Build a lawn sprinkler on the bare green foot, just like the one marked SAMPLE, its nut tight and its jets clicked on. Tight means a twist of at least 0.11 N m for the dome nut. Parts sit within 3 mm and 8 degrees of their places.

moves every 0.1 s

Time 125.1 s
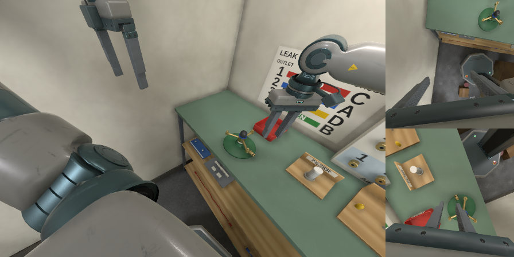C544 R574587330500600500400500501038e629526263 L454542346500600500577500436128e379492310

R537503469500474500500
R536504469499474500500
R536504469499475500500e526508465
R536504469499475500500
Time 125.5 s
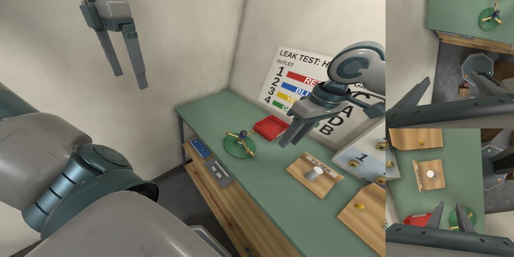C544 R587589320500600500405500470038e638530252 L454542346500600500577500436128e379492310

R536504469500475500500
R536504469500474500500
R536504469500474500500
R537504469500474500500
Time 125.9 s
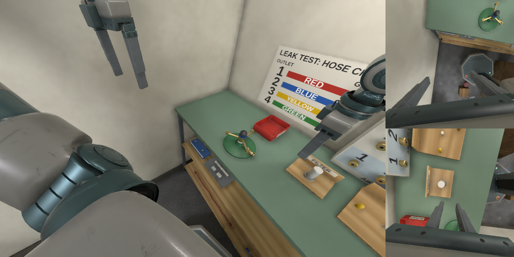C544 R597590312500600500414500448038e645532241 L454542346500600500577500436128e379492310

R536504469500474500500
R536503469500474500500
R536503469500475499500
R536504469499475499500
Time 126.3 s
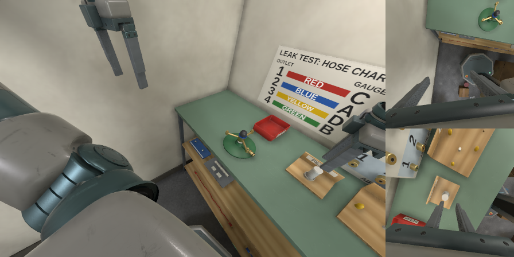C544 R609591302500600501435500424038e651536228 L454542346500600500577500436128e379492310

R537504469499475500500e512507462
R537504469499474500500
R537504469500474500500
R536504469500474500500
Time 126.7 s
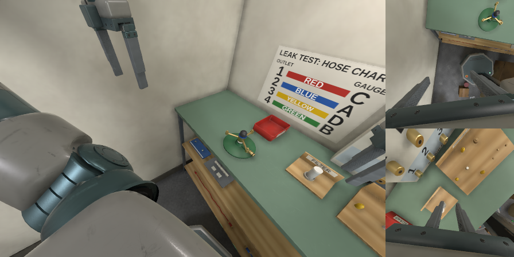C544 R619593294500600500455500411038e655538216 L454542346500600500577500436128e379492310

R536506469500474500500
R535509470500475500500
R532520472500477499500
R528530476500480499500
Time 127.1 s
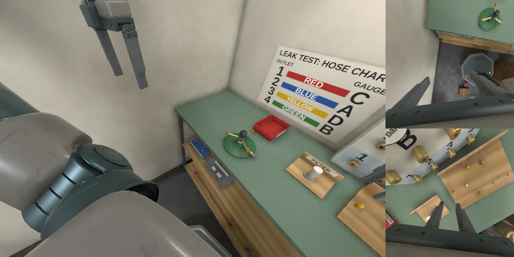C544 R632596284499600500484500401038e657542204 L454542346500600500577500436128e379492310

R520534483500486499500
R511531489
R505520495500496500500
hold
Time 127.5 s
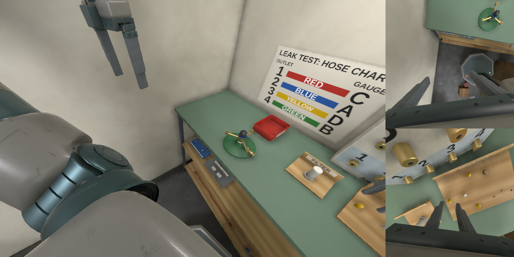C544 R637606280500600500496500400038e658548198 L454542346500600500577500436128e378492310

R500503499
hold
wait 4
R499499500
hold
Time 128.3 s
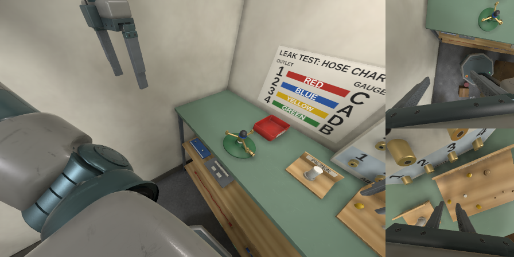C544 R637607280500600500497500400038e658548198 L454542346500600500577500436128e379492310

hold
hold
R499500499
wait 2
R499506500500500500493
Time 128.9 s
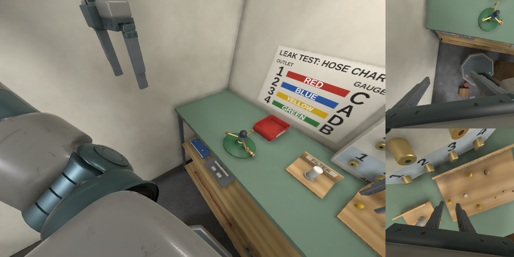C544 R637607280500600500497500400034e658549198 L454542346500600500577500436128e379492310

R499513500e500503501
R499521500
R500525499
R500524499
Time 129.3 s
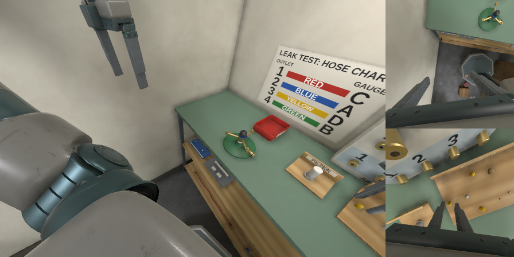C544 R637612280500600500497500400031e658550198 L454542346500600500577500436128e379492310

R500519499
R500512499
hold
hold
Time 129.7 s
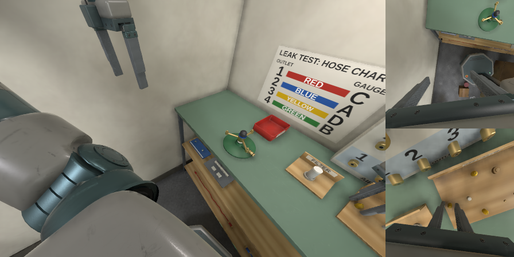C544 R637617280500600500497500400031e658553198 L454542346500600500577500436128e379492310

R499500499
hold
hold
R500499499500500500469
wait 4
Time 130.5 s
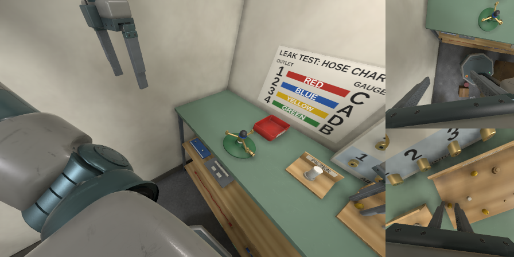C544 R637617280500600500497500400031e658553198 L454542346500600500577500436128e379492310

hold
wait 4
R499496499
R499490499
R499481499
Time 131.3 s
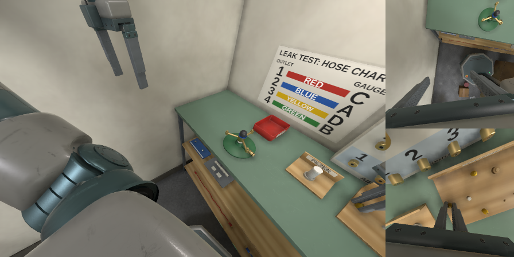C544 R637616280500600500497500400014e658552198 L454542346500600500577500436128e379492310

R500473499
R500470499
R500472499
R500479500
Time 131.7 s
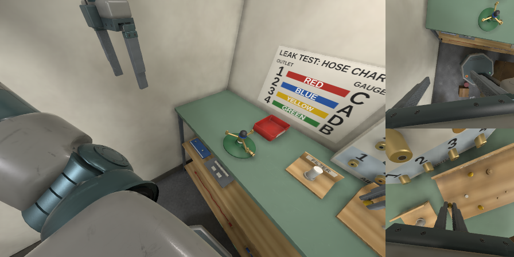C544 R637608280500600500497500400014e658549198 L454542346500600500577500436128e379492310

R500487499
hold
hold
hold
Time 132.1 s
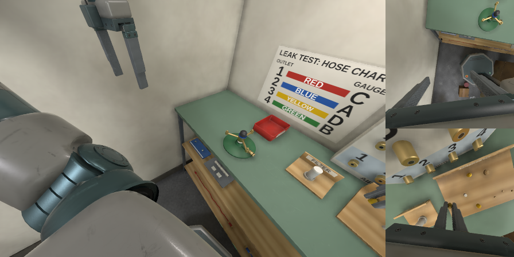C544 R637605280500600500497500400014e658548198 L454542346500600500577500436128e379492310

hold
R498490501
R494481504
R484472512
R472468520e496480531
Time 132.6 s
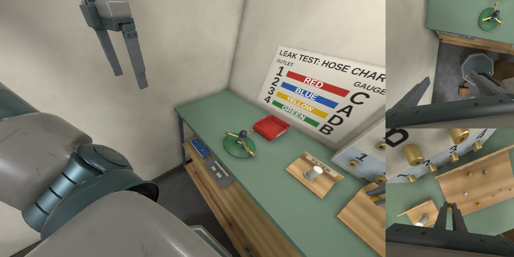C544 R635601281500600500497500400014e658546200 L454542346500600500577500436128e378492310

R459472530
R449478537
R443485542
R441489544
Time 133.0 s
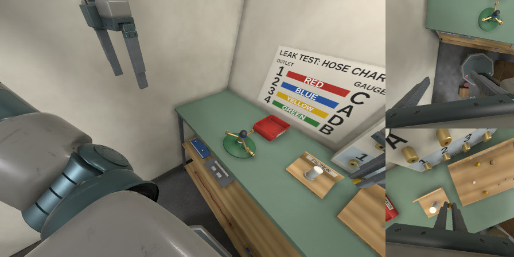C544 R622593292500600500497500400014e655540215 L454542346500600500577500436128e379492310

R441492544
R441493544e476489565
R440493544e473488563
R440493544
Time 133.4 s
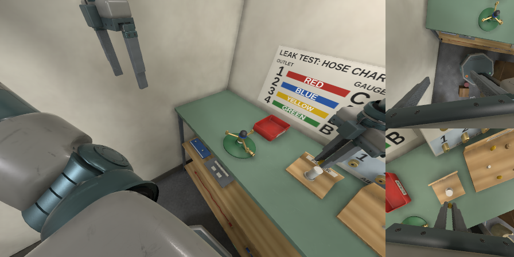C544 R606592304500600499497499400014e648537236 L454542346500600500577500436128e379492310

R440493544
R440493544
R440493544
R440493544
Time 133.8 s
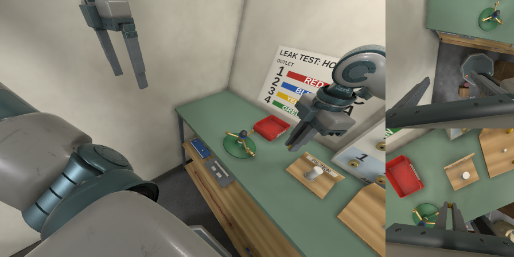C544 R585589320500600499497499400014e637534255 L454542346500600500577500436128e379492310

R440493544
R441493544
R441493544
R441493544
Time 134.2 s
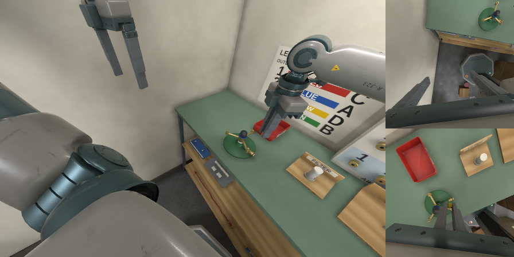C544 R566587334500600499497499400014e622531271 L454542346500600500577500436128e379492310

R441495544
R442499543
R449512537
R459525530
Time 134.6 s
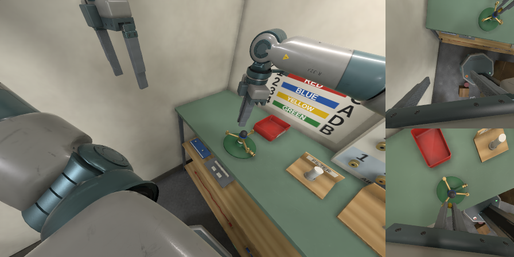C544 R548587348500600499497499400014e604531284 L454542346500600500577500436128e379492309

R474532519
R487530510
R495520503
hold
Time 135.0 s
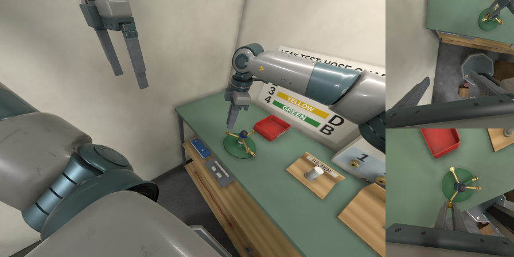C544 R542596352500600499497499400014e598536289 L454542346500600500577500436128e379491309

R499503499
hold
hold
hold
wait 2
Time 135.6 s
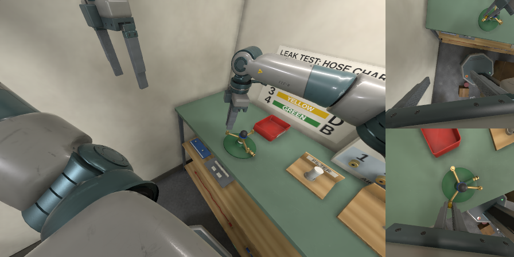C544 R542598353500600500497500400014e598537289 L454542346500600500577500436128e379492309

R501499498
R501499497
hold
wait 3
R499504498
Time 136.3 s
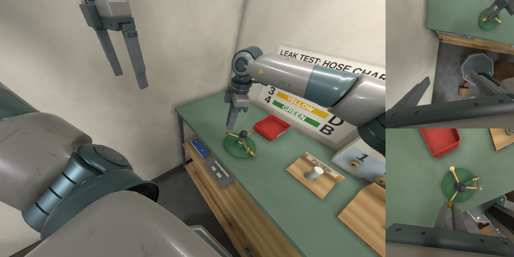C544 R542598352500600500497500400014e598537289 L454542346500600500577500436128e379492309

R498509498
R498514498
R499514498
R500513499
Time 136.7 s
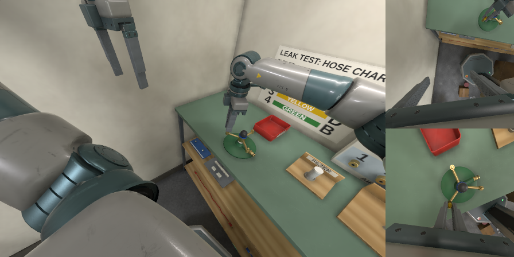C544 R541601352500600500497500400014e598539289 L454542346500600500577500436128e379492309

R500511499
R500509499
R500508499
R500506499
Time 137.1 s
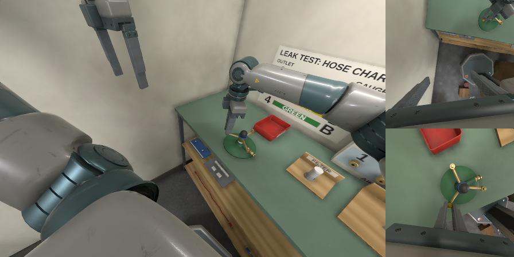C544 R541604352500600500497500400014e599541289 L454542346500600500577500436128e379492309

hold
hold
R499500499
R499498499
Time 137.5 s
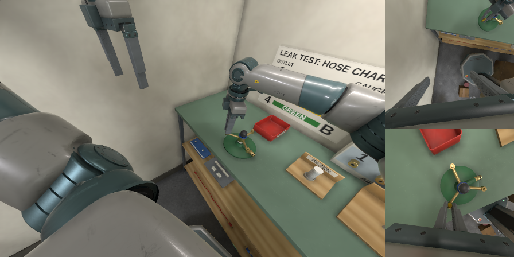C544 R542605353500600500497500400014e598541289 L454542346500600500577500436128e379492310

R499495499
R499493499
R499493498
hold
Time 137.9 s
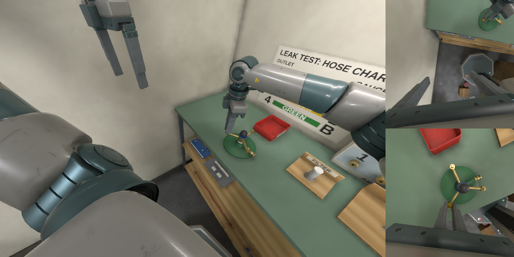C544 R541604352500600500497500400014e598540289 L454542346500600500577500436128e379492309

hold
hold
R499497499
hold
R499497499500500500522
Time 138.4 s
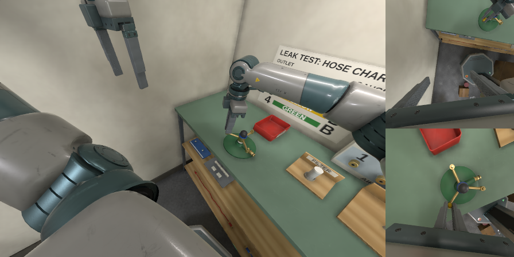C544 R541603352500600500497500400019e598540289 L454542346500600500577500436128e379492309

hold
hold
hold
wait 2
R500497499
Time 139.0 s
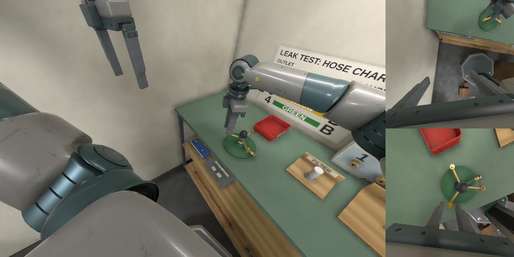C544 R541603352500600500497500400036e598540289 L454542346500600500577500436128e379492309

R500490499
R501479498
R505464494
R511454487
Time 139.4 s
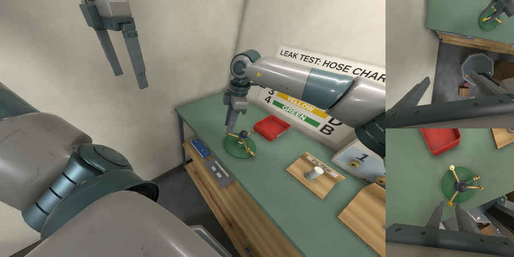C544 R542598352500600500497500400036e598537289 L454542346500600500577500436128e379492309

R523457473
R535466461
R544481451
R549492446
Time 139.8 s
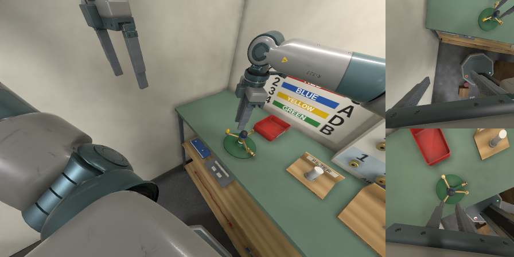C544 R550587343500600500497500400036e609530281 L454542346500600500577500436128e379492309

R550500444e557500455
R551504443
R551505442
R551506442
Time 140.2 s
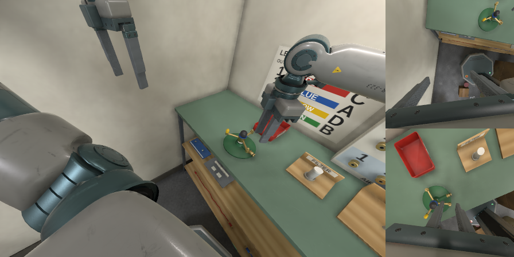C544 R566587326500600501497501400036e626531267 L454542346500600500577500436128e379492310

R551506442
R551506443
R551505443
R551505443
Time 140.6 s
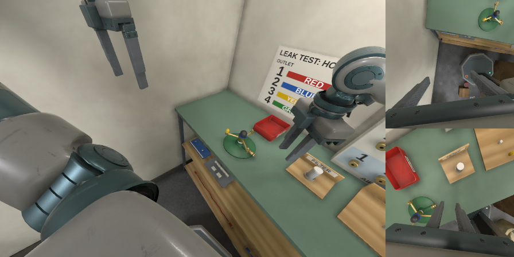C544 R581589309500600501497501400036e641533249 L454542346500600500577500436128e379492310

R551505442e535510433
R551506442e532509429
R551506442e528510427
R551505443e524510425
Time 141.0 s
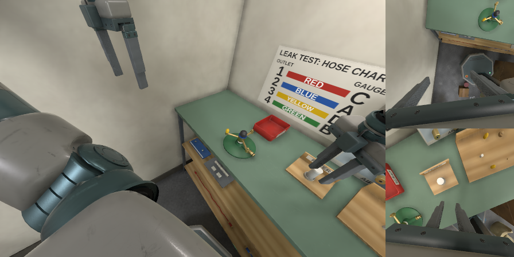C544 R597591292500600501497501400036e652536227 L454542346500600500577500436128e379492310

R551505443e519512425
R551505443e515511422
R550505443
R550505443
